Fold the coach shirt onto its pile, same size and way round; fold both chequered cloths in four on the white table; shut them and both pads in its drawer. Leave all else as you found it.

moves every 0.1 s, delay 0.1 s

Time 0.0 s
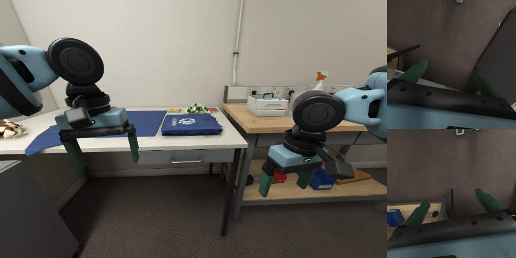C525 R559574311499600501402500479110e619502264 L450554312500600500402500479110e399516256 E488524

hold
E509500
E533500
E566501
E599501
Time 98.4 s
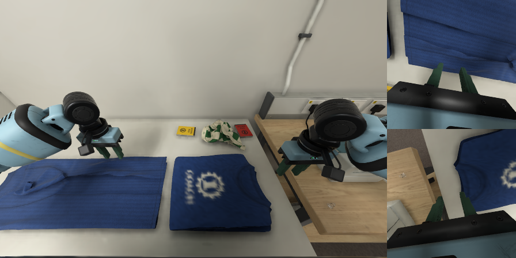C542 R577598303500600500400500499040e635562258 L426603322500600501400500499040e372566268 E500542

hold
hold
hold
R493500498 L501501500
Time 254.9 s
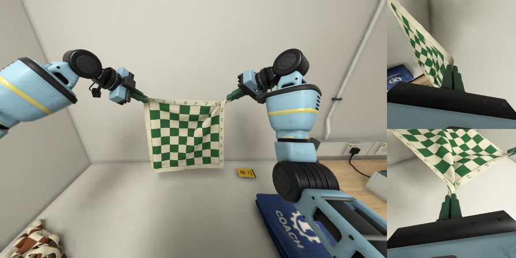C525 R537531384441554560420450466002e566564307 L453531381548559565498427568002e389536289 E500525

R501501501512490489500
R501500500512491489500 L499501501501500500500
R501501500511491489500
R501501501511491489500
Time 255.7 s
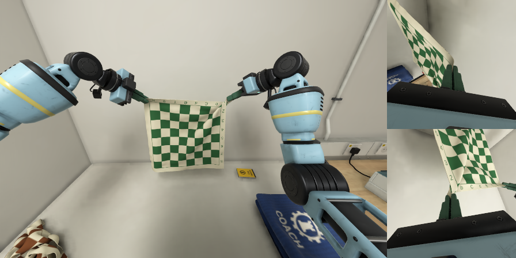C525 R538532385441552561427496432002e573565306 L453532382548557566498425566002e389537288 E500525

R501500500512491489500 L499500501501500500500
R501501500511491489500 L499500501
R501500501511491489500 L499501501
R502500501511491489500
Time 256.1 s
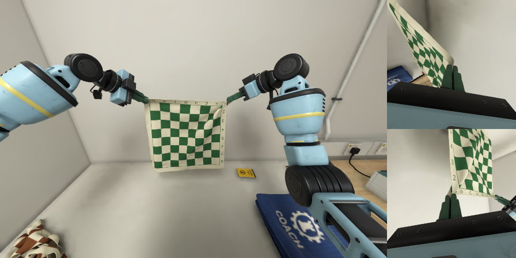C525 R539532385441552562438519424002e575566306 L453532382549557566498425566002e389537288 E500525

R502501501512491489500 L499501501501500501500
R502501501512491489500
R502501501511491488500
R502500500511491488500 L499500500501499500500
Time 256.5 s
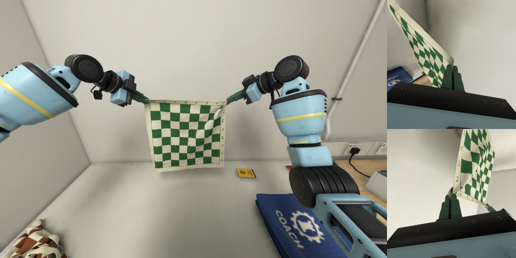C525 R539533385440550562451539422002e577566305 L453533383548557567499424565002e389538288 E500525

R502500500512491489500
R502501501512491489500 L498501501501500500500
R502501501512491489500
R502500501512491488500 L499500501501500500500
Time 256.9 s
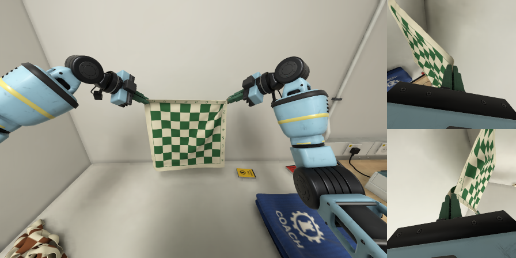C525 R539533386440550563470559425002e579566305 L453533383548556567499424565002e388538288 E500525

R502500500511492488500 L499500501
R502500500511492489500
R503500501512492489500 L499500500501500500500
R503501501512492488500 L499500500
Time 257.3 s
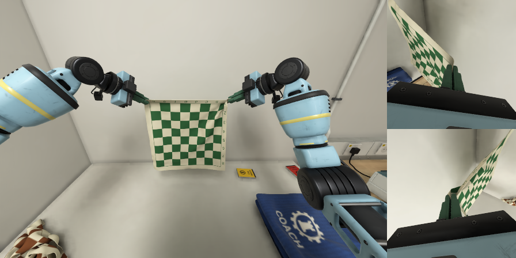C525 R540533386440549563491574434002e582566305 L453533383548556568498423564002e388538288 E500525

R502501501512492488500
R502501501512492488500 L498500501
R503501501511492488500 L498501501501500500500
R503501501511491488500
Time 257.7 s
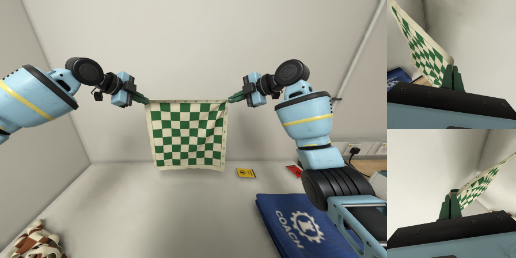C525 R540533386440548564513585449002e584566304 L453533383548555568498423563002e388539288 E500525

R503500501512491489500 L499501500
R503500501512492489500 L499500501501499500500
R503501501511492488500
R502501501512492488500 L499501501
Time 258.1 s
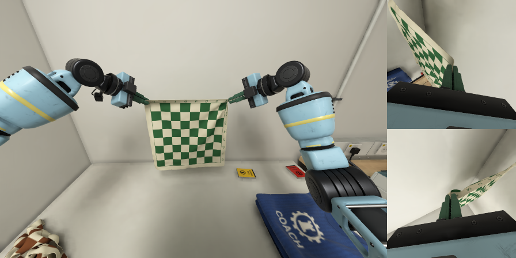C525 R541534387440547565536588469002e587566303 L453534384548554569498422562002e388539288 E500525

R502500501512492489500 L498501501501500501500
R503501500511493489500
R503500500511493488500 L499500500
R503501501512492488500 L499501500501500500500
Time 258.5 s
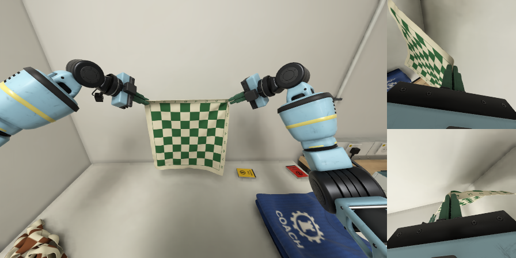C525 R541534387440546565553584489002e589566303 L453534384548554569499421562002e388539288 E500525

R502500501512492488500
R502501501512492488500 L498501501
R502500501512492488500
R503500501511492488500 L499500501501500500500
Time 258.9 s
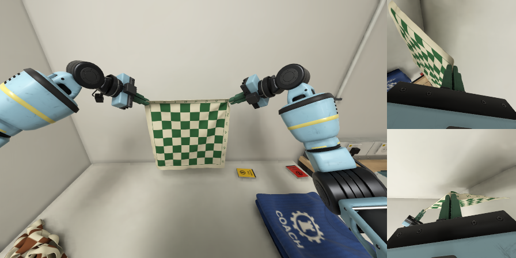C525 R541534387440546566566575508002e590566302 L453534384548553570499421561002e387540288 E500525

R503500501511493489500
R502500500510494490500 L499501501
R502501500509494491500
R502500501507495493500 L499500500501499500500
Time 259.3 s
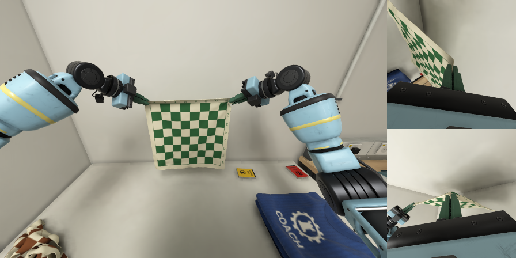C525 R542535387440545566575560527002e592566302 L453535385549553570499421561002e387540288 E500525

R502500501505497495500
L499500500
hold
hold
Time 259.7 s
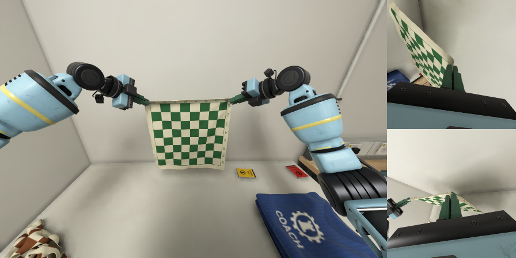C525 R542535388440544566578552536002e592566301 L453535385548552570498420560002e387540288 E500525

hold
hold
hold
hold
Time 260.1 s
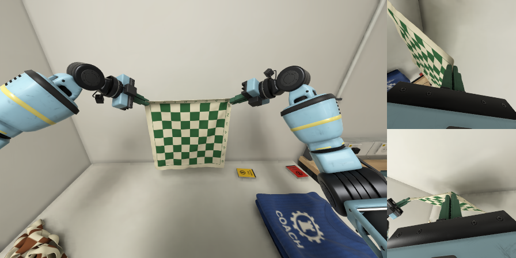C525 R542535388440544566578552536002e592566301 L453535385548552570498420560002e387540288 E500525

hold
hold
hold
hold
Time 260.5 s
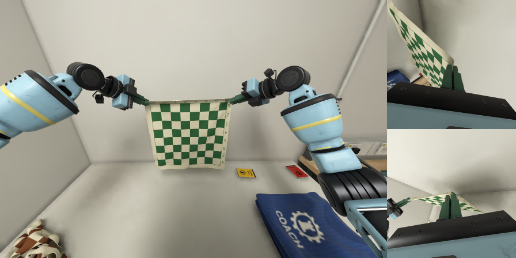C525 R542535388440544566578552536002e592566301 L453535385548552570498420560002e387540288 E500525

hold
hold
hold
hold
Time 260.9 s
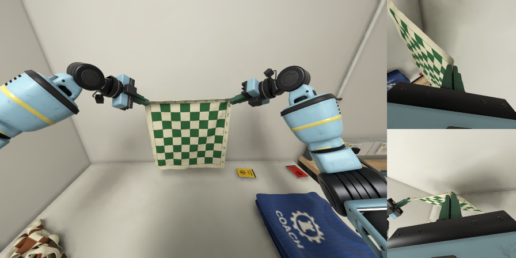C525 R542535388440544566578552536002e592566301 L453535385548552570498420560002e387540288 E500525

hold
hold
hold
hold
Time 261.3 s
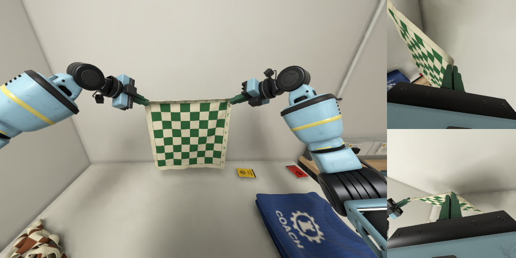C525 R542535388440544566578552536002e592566301 L453535385548552570498420560002e387540288 E500525

hold
hold
hold
R501501495 L499501496
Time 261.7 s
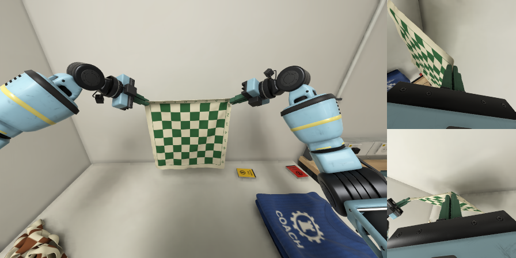C525 R542535388440544566578552536002e592566301 L453535385548552570498420560002e387540288 E500525

R501503491499500500500e502507498 L499502491500501500500
R502505485e504510497 L500504485500502499500
R501505481499499500500 L500505480499502499500
R502507476498499499500 L500507476499502499500
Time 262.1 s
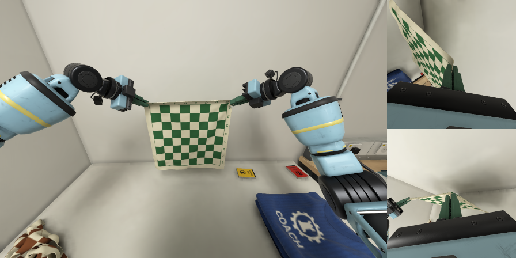C525 R542536384440545566578552536002e593569301 L453536381550552570498420560002e384541286 E500525

R502509473497498499500 L501508473499503498500e482504484
R502510470 L501509471498503498500
R502509470498498500500 L501509470498503498500
R502509471497498499500 L501509470499503498500
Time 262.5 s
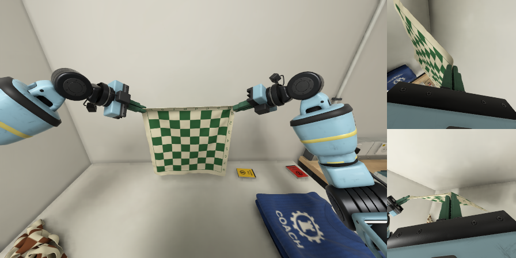C525 R542539373439547563577552537002e598574297 L453539371553552567498421562002e378543280 E500525

R502510471497498499500 L501509470499503498500
R501509470 L501509470498503498500
R502509471498498500500 L501509471498503497500
R502508472498497499500 L501508472499503498500
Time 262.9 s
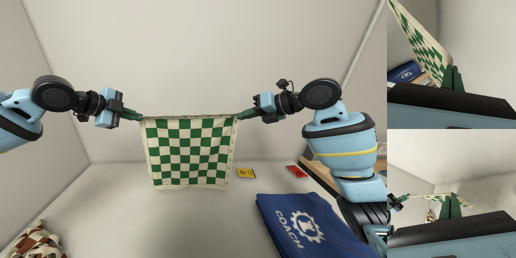C525 R543543361437549561577552538002e604579293 L454543358557551564498423564002e371546273 E500525

R502508473499497499500 L501507473498502498500
R501507474499497500500e507511491 L501507473498502498500
R501507475499497500500e506511491 L501506474498503498500
R501506475500496500500e507510491 L501506474498503498500
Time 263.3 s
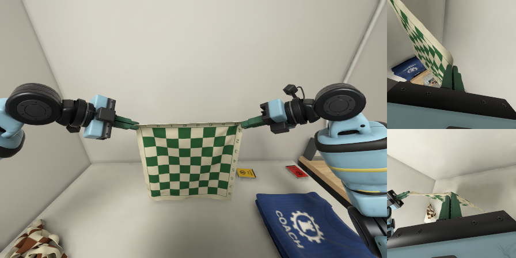C525 R543547348435550556575552541002e608584288 L454547345561551560498424566002e365549265 E500525

R502506475501496500500 L501506475498502498500
R502507475500496500500 L501507475498502498500
R502506474500496500500 L501506474498502498500
R501506475500496500500 L500506474498502498500e492499481
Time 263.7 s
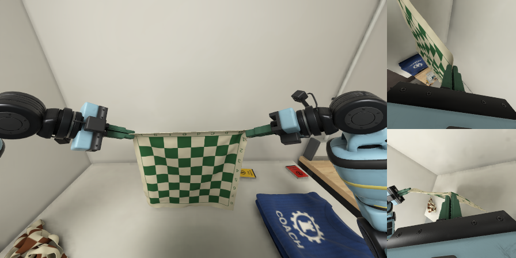C525 R543549338432550554573551545002e611587284 L454549336564550558498426567002e362550259 E500525

R501506475500496500500 L500506475498502498500
R501506475500496499500 L500506475498503498500
R502507477500497499500 L501506476498503499500
R502508483501497499500 L501507483498502499500
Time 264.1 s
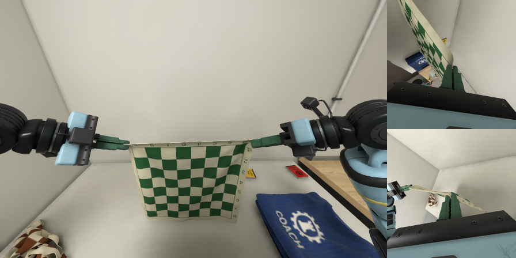C525 R544551328429550550570550550002e615590280 L455551325567550554498428569002e359551251 E500525

R501509492501497499500 L500509491
R500510501501498499500 L499510500
R500511507502499499500 L499511507
R500512513501501499500e495509498 L499512514500499501500
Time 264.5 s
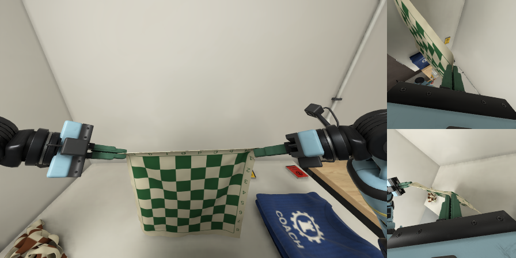C525 R544556324428550548569548554002e616594276 L455555321569550552498429571002e358552248 E500525

R500512517500502498500 L499513517500498502500
R500512519500502498500 L499513519500498502500
R500512520500502498500 L499513519500498502500
R500512519500502499500 L499512519500498502500
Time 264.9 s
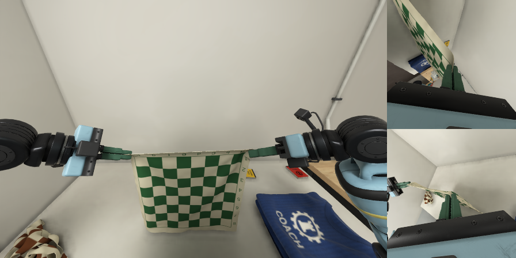C525 R544560330430552549571546553002e614596276 L455560328567552553498429571002e359553252 E500525

R500512519501502498500 L499513519500498502500
R500513519501502498500 L499513519500498502500
R499513519500502498500 L499513519500498502500
R499514520500502499500 L498515519500498502500
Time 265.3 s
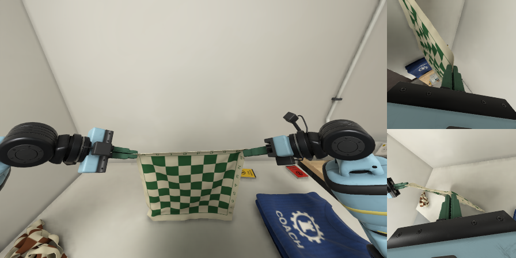C525 R543567339433554551574544551002e612598277 L454567337563554555498429571002e362555258 E500525

R500516520500502499500 L498517520
R500518520500502499500e492508500 L499518520500498501500e505502510
R500518520500502499500 L499518519500498501500
R499518520500502498500 L499518519500498502500
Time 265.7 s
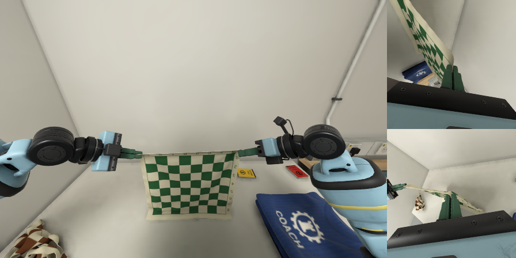C525 R543574348435555553576543549002e609600277 L454574346561555557498429571002e364557263 E500525

R499518519 L499519520
R500518520500502499500 L498518520500499501500
R500518520500502499500 L499518520500498501500
R499518520500502499500 L499519519500498502500
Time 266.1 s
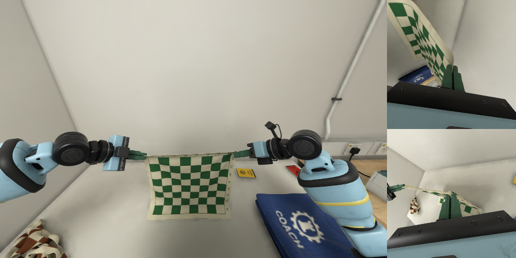C525 R543582357438556554578542547002e607602278 L454582354559556558498429571002e367560268 E500525

R500518520501502499500 L499519519
R500519520500502499500 L498519520500499501500
R499519520500502499500 L498519520500498501500
R499517520500502498500 L499518520500498502500
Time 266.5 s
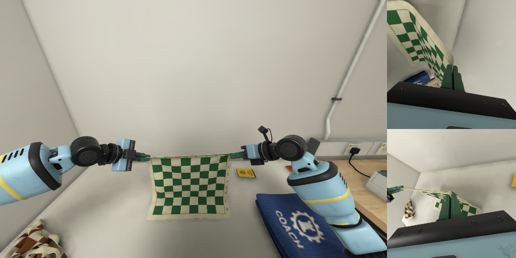C525 R543591365440557555580541545002e603603280 L453590363557558559498429571002e371563273 E500525

R499518520 L499519520500498502500
R500518520500502499500e488504505 L499519520
R500519520500502499500 L499519520500499501500
R499518520500502499500 L498519520500498502500
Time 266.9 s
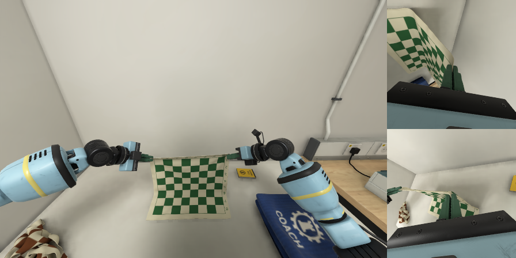C525 R542599374442559556581540543002e599604282 L453599371554559560498430571002e375566278 E500525

R500517520501502499500 L498517519e511503511
R500516517500502499500 L499516517501499501500
R500514515500502499500 L499513515501499501500
R500510512 L499511511500499501500
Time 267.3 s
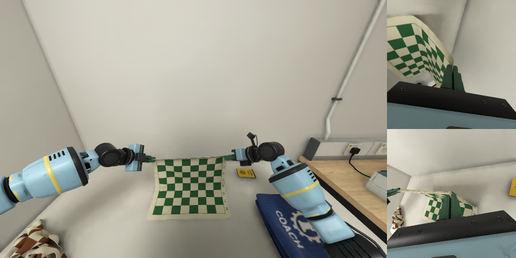C525 R542605381444559557583539541002e596604284 L453605379553559561498429570002e379568281 E500525

R500507508500501499500 L499508508500499501500
R501503504e502497502
hold
hold
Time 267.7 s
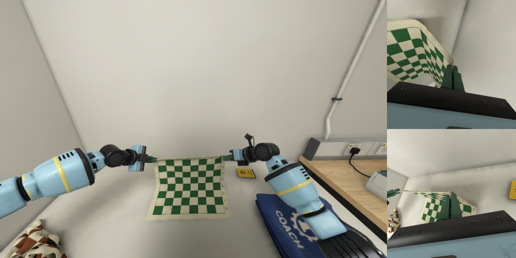C525 R542609385445560558583538540002e594603285 L453609382551560562498429570002e381569283 E500525

hold
hold
hold
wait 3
R498503499 L499503499
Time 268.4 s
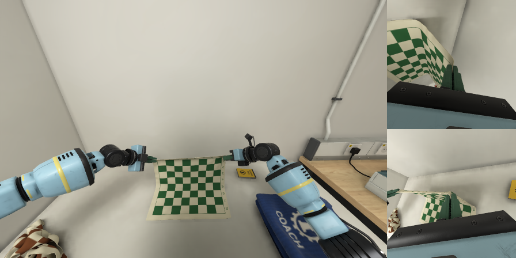C525 R542608385445560558583538540002e595603285 L453608382551560562498429570002e381569283 E500525

R496507498499501500500 L498507498499500500500
R495510495499502500500 L497510495
R495511492 L497511492499499500500
R497512485500500499500 L499512485
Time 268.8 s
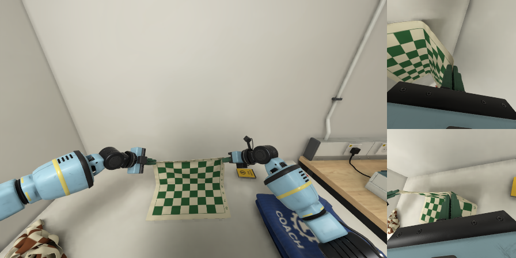C525 R540612383446560558584538538002e594604284 L452611380551560561498430571002e381570283 E500525

R499513480500499497500 L501512479498499501500
R501513477501498496500 L501512477498499501500
R501512478501498496500e515505485 L501512478498499501500
R501513479501498496500e519500486 L501514478498499501500
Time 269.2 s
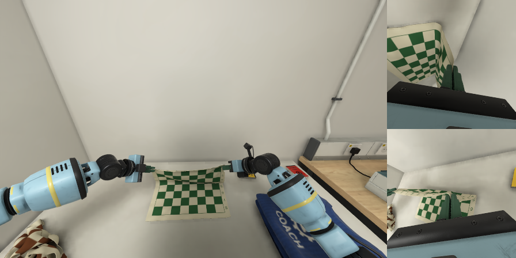C525 R540617375447562558585534540002e598609278 L452617372549562561497431572002e377572279 E500525

R500515479501497495500e518500486 L501514478498499501500
R500517479502496494500e517499487 L501516479498499501500
R501518480502495494500e518497488 L501517480498499501500
R501517482502495494500e516497488 L501517482498499501500
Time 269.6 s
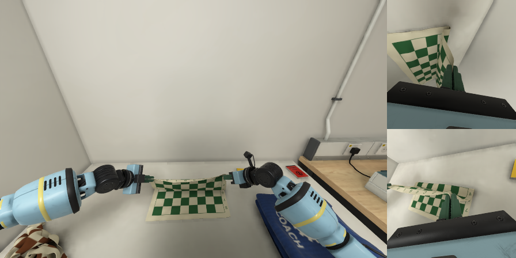C525 R540623366450565557585526545002e606609272 L452623363547565560497433574002e374574274 E500525

R501518482502495494500e515496489 L501517482498499502500
R500517481503495494500e517493490 L501517481498499502500
R501518481503496494500e517491491 L501517481498499501500
R501518481503496494500e516492492 L501518480498500501500
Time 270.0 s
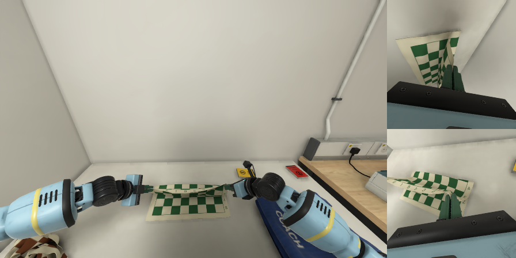C525 R541631358452567556584517552002e612607268 L452631355545567559497435576002e372577271 E500525

R501518482503495494500e512495491 L500518481498500501500
R501520483502494494500e509496493 L500521483498499501500
R500521486502494494500e509493496 L501521486498499501500
R500522486502495494500e508492498 L501522486498499501500
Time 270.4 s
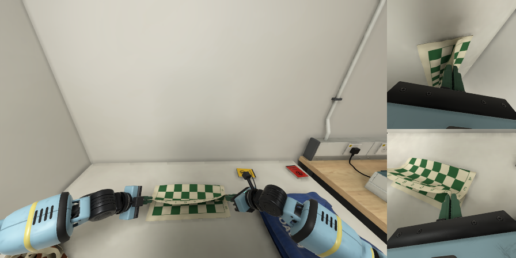C525 R541639350454569555581508558002e618604264 L452639348543569558497437577002e371580268 E500525

R501522487503495493500e508492498 L501521486498499501500
R501518488503495494500e506492500 L500518488499499501500
R501516490502496496500e505493501 L500517490499499501500
R501512493501497497500e504494501 L500512492499500501500
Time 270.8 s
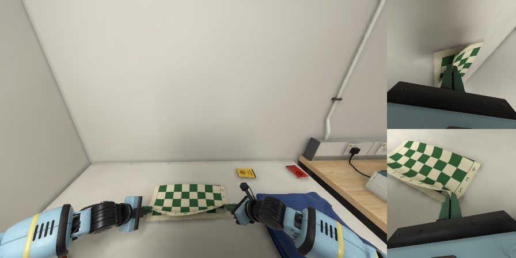C525 R541648345456571555576498565002e622600264 L453648342541571557497438579002e371585265 E500525

R500509495501498497500e502496501 L501508495499500501500
R500505497e501497501 L500505497
hold
hold
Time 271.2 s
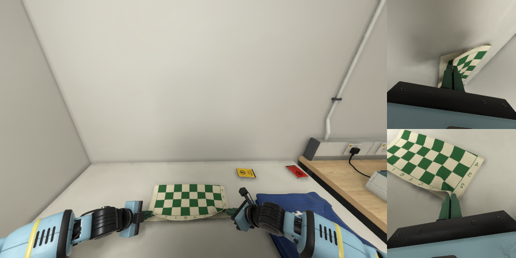C525 R541651343457572555575495566002e622599264 L453651340540572557498439579002e372586264 E500525

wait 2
R500500500500500500510 L500500500500500500510
R500500500500500500505 L500500500500500500505
R500501500500500500503 L500500500500500500507
L500501500
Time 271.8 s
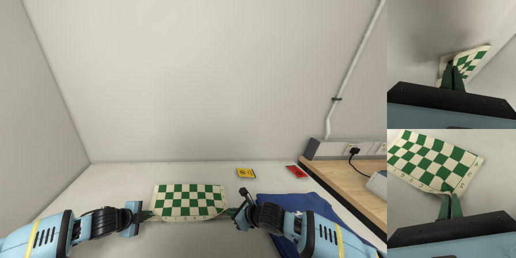C525 R541651343457572555575495566004e622599264 L453651340540572557498439579004e372586264 E500525

R500502500500500500517 L500501500500500500516
L500502500
R502500498 L498500498
R505496494 L495498493
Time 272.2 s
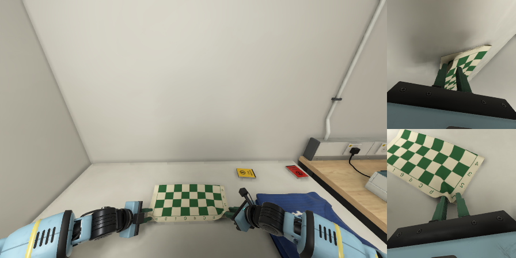C525 R541651343457572555575495566022e622599264 L453651340540572557498439579022e372587264 E500525

R507494491 L493495490
R507493490 L493495489
R508494491 L492495490
R507493492499501501500 L492494491499499500500
